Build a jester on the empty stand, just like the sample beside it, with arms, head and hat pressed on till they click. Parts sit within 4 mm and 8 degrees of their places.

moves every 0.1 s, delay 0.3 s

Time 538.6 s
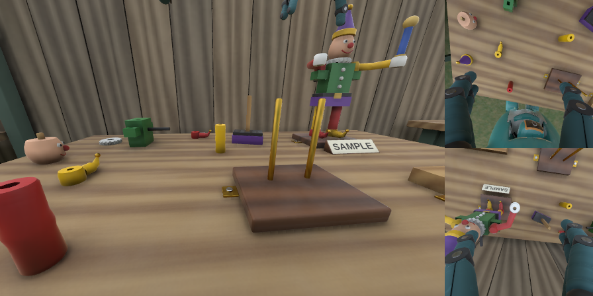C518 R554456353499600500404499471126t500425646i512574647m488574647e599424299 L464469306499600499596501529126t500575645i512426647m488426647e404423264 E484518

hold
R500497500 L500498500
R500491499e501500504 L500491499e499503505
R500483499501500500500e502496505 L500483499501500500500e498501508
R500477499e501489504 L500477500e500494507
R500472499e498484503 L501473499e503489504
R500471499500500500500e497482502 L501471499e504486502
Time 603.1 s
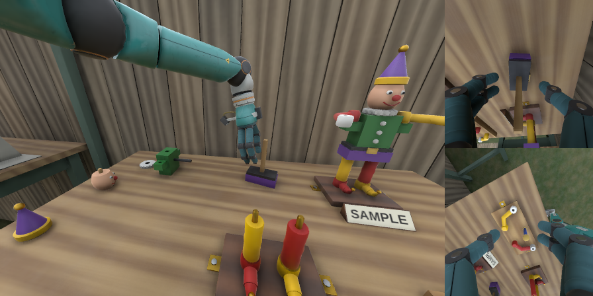C523 R620516243500600501447501415059t500461645i512538646m488538646e625449169 L525551354524596487545501590063t500541646i512461647m488461646e453482316 E525522

L499523500
L499531500
L500530500
L500527500
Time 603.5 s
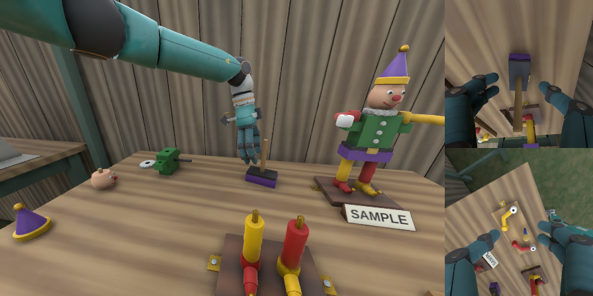C523 R620516243500600501447501415059t500461645i512538646m488538646e625449169 L525552354524596488545501590063t500541646i512461647m488461646e454482315 E525522

L500521500
L500512500
hold
hold
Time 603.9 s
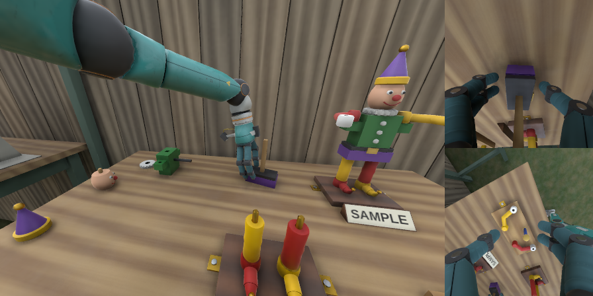C523 R620516243500600501447501415059t500461645i512538646m488538646e625449169 L525565353524596487545501589063t500541646i512461647m488461646e456489314 E525522

hold
Lt500495500i500505500m500505500
hold
Lt500495500i500505500m500505500
Lt500495500i500505500m500505500
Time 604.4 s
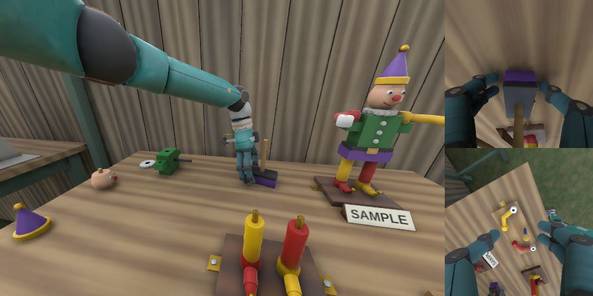C523 R620516243500600501447501415059t500461645i512538646m488538646e625449169 L525568353524596487545501589063t500541646i512461647m488461646e457491313 E525522

Lt500495500i500505500m500505500
Lt500495500i500505500m500505500
Lt500495500i500505500m500505500
Lt500495500i500505500m500505500
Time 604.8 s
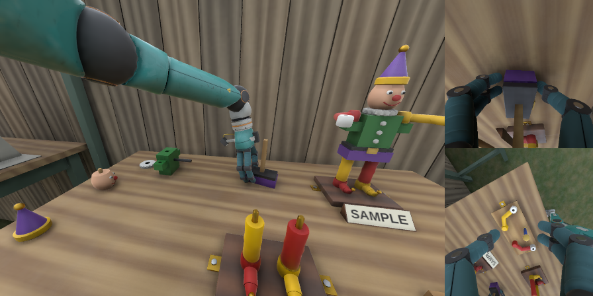C523 R620516243500600501447501415059t500461645i512538646m488538646e625449169 L525568353524596487545501589051t500535646i512467647m488466646e457491313 E525522

Lt500499500i500501500m500505500
Lt500496499i500503500m500502500
Lt500489497i500508498m500507498
Lt500482495i500512497m500511497
L500492499t500482495i500513497m500512497
L500476498500501500500t500482495i500514497m500513497
L500463492500511500500
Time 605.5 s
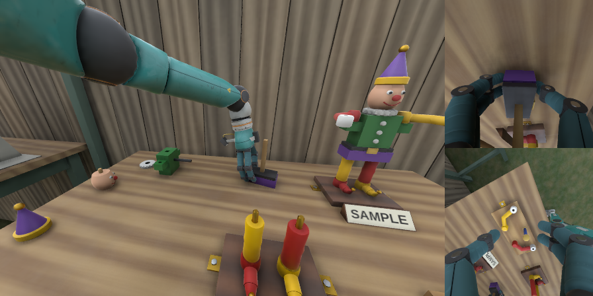C523 R620516243500600501447501415059t500461645i512538646m488538646e625449169 L525568353524596487545501590042t500531646i512471647m488471647e457491313 E525522

L501458482500525500500
L501464474499536500500
L501472470499541500500
L502479467499543500500
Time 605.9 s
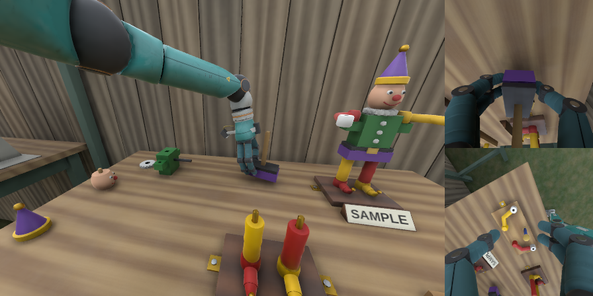C523 R620516243500600501447501415059t500461645i512538646m488538646e625449169 L525559352523596486550501587040t500529645i512471647m488472647e455486315 E525522

L502481466500543500500
L502482465500543500500
L502482464499544500500
L502482464499544500500
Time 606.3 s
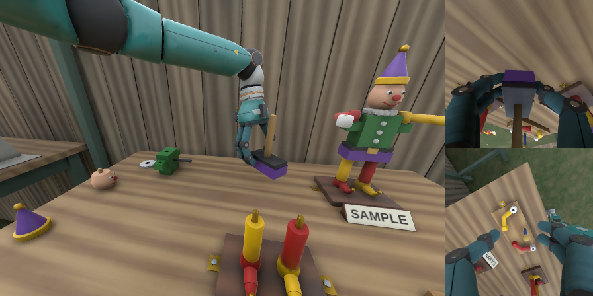C523 R620516243500600501447501415059t500461645i512538646m488538646e625449169 L525546339511596475589501545040t500529645i512471647m488472647e455480315 E525522

L501482465499543500500
L501482465500543500500
L502482464500544500500
L502482464499543501500
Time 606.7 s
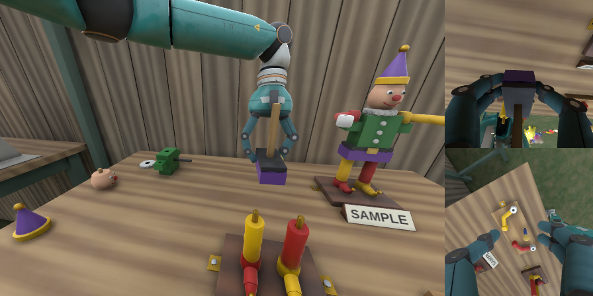C523 R620516243500600501447501415059t500461645i512538646m488538646e625449169 L526539324494596473598501481040t500529645i512471647m488472647e459475315 E525522

L501482464499543501500e514485495
L501483463499543500500e513484495
L501482463500543500500e514476494
L500490462500541500500e515480493
